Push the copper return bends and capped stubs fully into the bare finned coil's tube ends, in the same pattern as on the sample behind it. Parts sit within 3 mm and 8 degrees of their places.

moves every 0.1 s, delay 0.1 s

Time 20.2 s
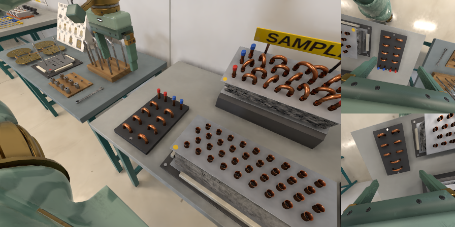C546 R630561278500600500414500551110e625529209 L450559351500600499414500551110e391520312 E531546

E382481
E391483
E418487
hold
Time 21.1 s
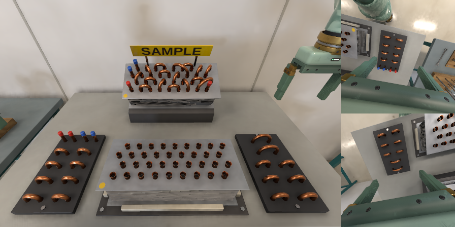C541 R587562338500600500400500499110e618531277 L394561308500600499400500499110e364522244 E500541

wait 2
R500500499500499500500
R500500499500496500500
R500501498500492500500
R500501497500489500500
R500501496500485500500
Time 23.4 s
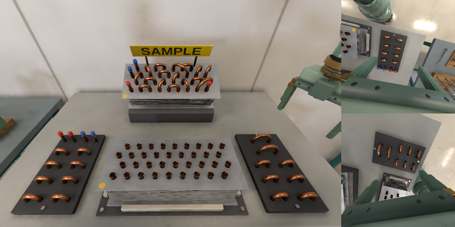C541 R584571322499600500565501424110e626537266 L394561308500600499400500499110e364522244 E500541

R499505486501453500500e506504490
R498505486501453500500e505504491
R498504486500453500500e505503491
R498505486500454500500e504503492
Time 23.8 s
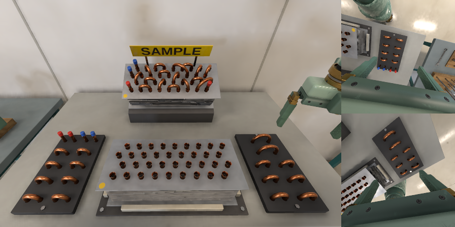C541 R584573316499600501599501485110e629539262 L394561308500600499400500499110e364522244 E500541

R498505486500455500500e504503492
R498504487500457500500e504502492
R499503487500459500500e503502493
R499503487500461500500e504501491
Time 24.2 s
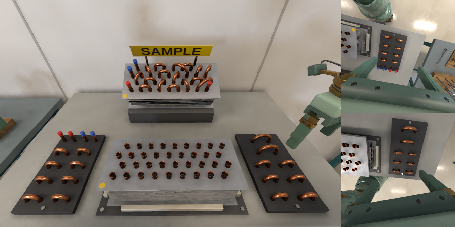C541 R583575311499600501588500548110e630540259 L394561308500600499400500499110e364522244 E500541

R499504487500462500500e504502491
R498504488500465500500e503503493
R498503489500468500500e503502493
R499502490500470500500e502500494
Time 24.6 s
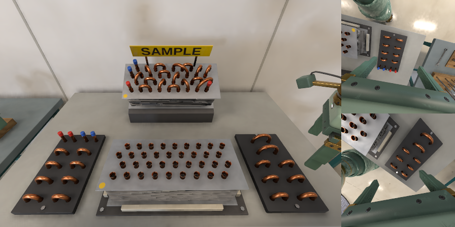C541 R582577306499600501551500586110e632541255 L394561308500600499400500499110e364522244 E500541

R499502491499473500500e502502496
R499502492499476500500
R499502493500479500500
R500501494500483500500
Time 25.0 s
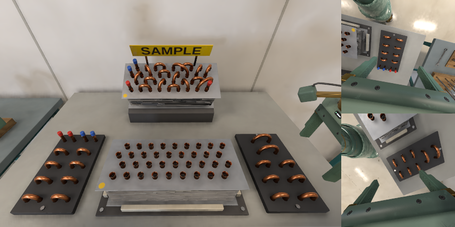C541 R582578302500600500515500599110e633541253 L394560307500600499400500499110e364521244 E500541

R500501495500486500500
R500501496500490500500
R500500497500494500500
R500500498500497500500
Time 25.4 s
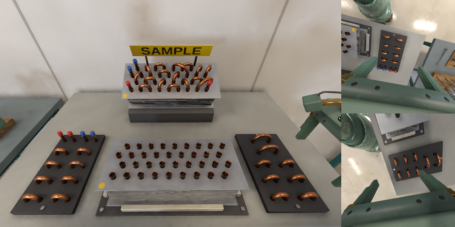C541 R582578300500600500499500600110e633541252 L394560308500600499400500499110e364521244 E500541

hold
hold
R499506500500500500490 L505506498500503500496
R499514500500500500460 L510512496500506500484e497510501
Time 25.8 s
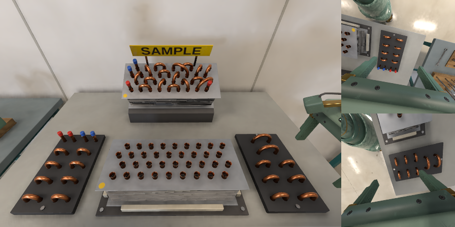C541 R582579300500600500498500600100e633541252 L395561307500600499400500501109e364522244 E500541

R500525499500500500460 L512515495500511500500e496516502
R500535499500500500460 L512515494500516500488e497514502
R500543499500500500466 L511515494500519500500e497514501
R500546499 L511515495500519500487e498510501
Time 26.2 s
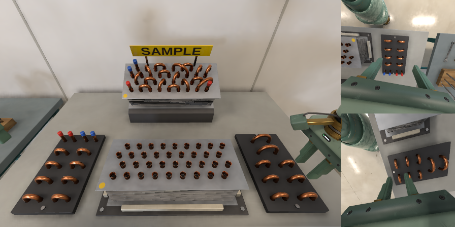C541 R581594300500600500498500600026e634545250 L400568305500600499403500523082e363528245 E500541

R500545499 L510516495500519500500e499507501
R501541499 L510515495500519499488e499506500
R500531499500499500500 L510515496500519499500
R500521500 L509515496500519500488
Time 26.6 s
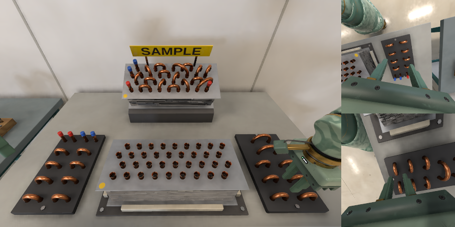C541 R581612300500600499498501600026e633549250 L404575303500600499413501550057e363531246 E500541

R500512500 L509516496500518500500
R500507499 L509516495500518500488
R500504499 L509516495501519500500
R500502500 L508516496501519500493
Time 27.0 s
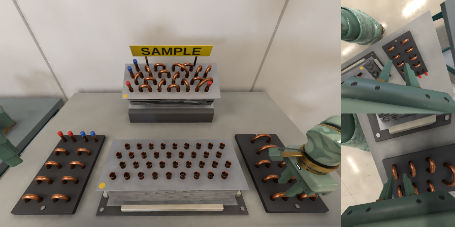C541 R581616300500600499497501600026e633551250 L408582301500600500431500572033e362533246 E500541

L507517497500519500500
R500500500 L507517497500519500500
L507517497500519500500
L507517497500519500500
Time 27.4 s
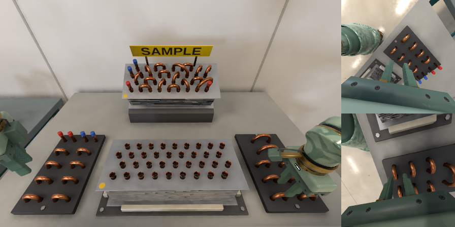C541 R581616300500600499497501600026e633551250 L411590300500600500454500589026e363535247 E500541

L506517497500519499500
L505517497500519499500
L504518498500518500500
L504519498501518500500
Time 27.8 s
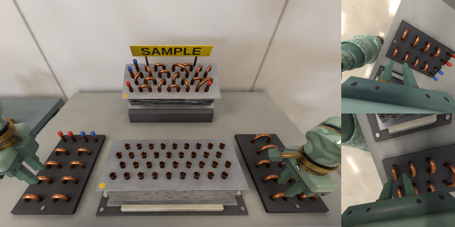C541 R581616300500600499497501600026e633551250 L414598299500600500481500598026e363537249 E500541

L504525498501516500500
L504530498500512500500
L502530499500506500500
L501526500
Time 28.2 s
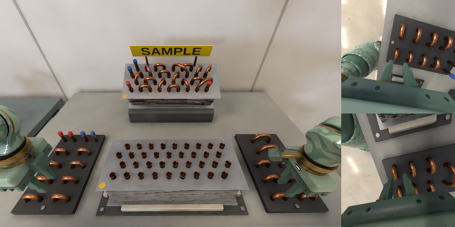C541 R581616300500600499497501600026e633551250 L415610299500600500499500600026e363540251 E500541

L500518499e501500504
L500510499e500499501
L500504500
L500503499
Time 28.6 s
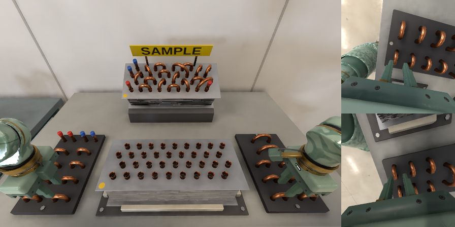C541 R581616300500600500497500600026e633551250 L415616299500600500499500600026e364541252 E500541

hold
hold
hold
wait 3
L499499499
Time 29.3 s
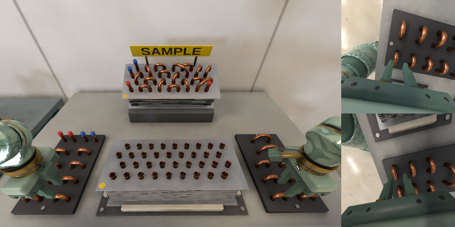C541 R581616300500600499497501600026e633551250 L415616299500600500499500600026e364541252 E500541

R500499499
hold
hold
L501501499
